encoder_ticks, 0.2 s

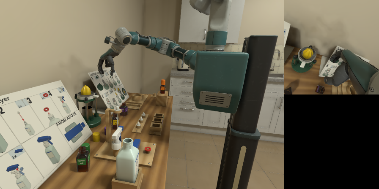R joints 108 34 -91 99 71 -85 74, 597 -57 285, 1 2 -100, 99 -16 0, 58, tips 15 10 124, 24 83 125, 7 83 125, -10 40 65, -22 39 59. Torso joints 647. Base. Camera 72 730 420, 35 -90 -27, -93 -37 3
3279,2433,1012,3172,2850,1076,2895,58,15,10,124,24,83,125,7,83,125,-10,40,65,-22,39,59,647,0,0,2048

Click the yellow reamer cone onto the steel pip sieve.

3284,2514,1024,3250,2863,1060,2886,58,15,10,124,24,83,125,7,84,125,-10,40,65,-22,39,59,647,0,0,2048
